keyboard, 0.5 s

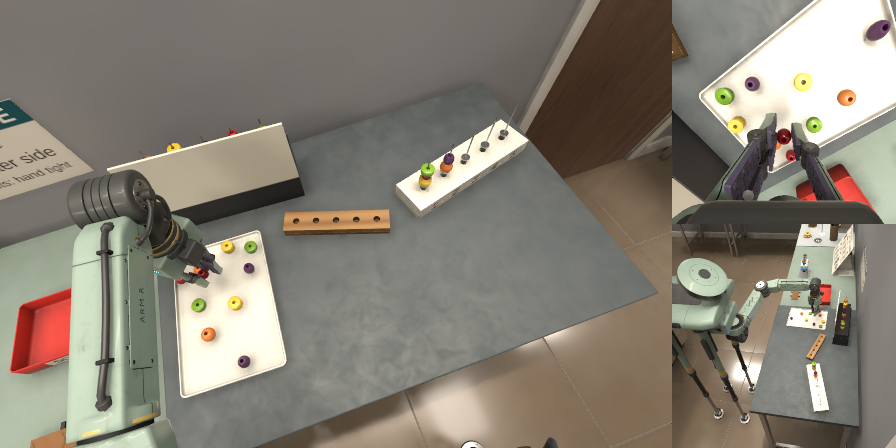R -298 559 213, -1 100 0, -30 0 -95, 18. Base. Camera 1486, -8 88 48, 100 10 0

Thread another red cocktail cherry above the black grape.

> d101 r33 w46 q10 x3
